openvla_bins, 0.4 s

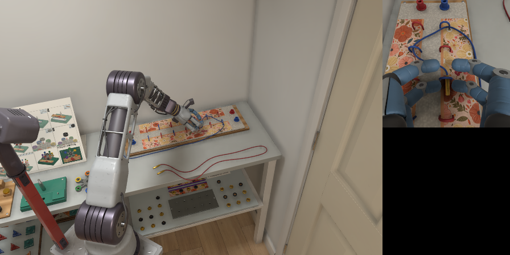R 40 -19 1572, 72 39 57, 26 62 -74, 16, tips 18 -16 131, 18 16 131, -18 16 130, -18 -16 130. Camera 1082, -5 -75 -66

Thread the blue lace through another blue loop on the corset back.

129 136 134 128 128 128 5 128 133 128 128 122 128 128 122 128 128 133 128
